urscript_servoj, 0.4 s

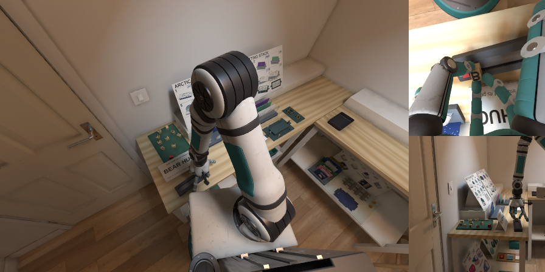R joints -30 31 141 0 8 -19, 330 160 872, 0 0 -100, 65 76 0, 21, tips 0 -19 146, 106 -34 136, 10 14 146, -12 15 147, -100 -33 139. Torso joints 768. Base. Camera 13 179 1703, 56 -8 -82, -13 -99 0
servoj([-0.5318, 0.5393, 2.4567, 0.0020, 0.1451, -0.3350])
rq_move(221)
set_thumb([0.000, -0.019, 0.146])
set_index([0.106, -0.034, 0.136])
set_middle([0.010, 0.014, 0.146])
set_ring([-0.012, 0.015, 0.147])
set_little([-0.100, -0.033, 0.139])
set_torso([0.768])
set_base([0.000, 0.000, 0.0000])

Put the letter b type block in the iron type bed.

servoj([-0.5166, 0.5626, 2.4510, 0.0033, 0.1280, -0.3500])
rq_move(245)
set_thumb([0.000, -0.014, 0.145])
set_middle([0.008, 0.014, 0.145])
set_ring([-0.008, 0.010, 0.144])
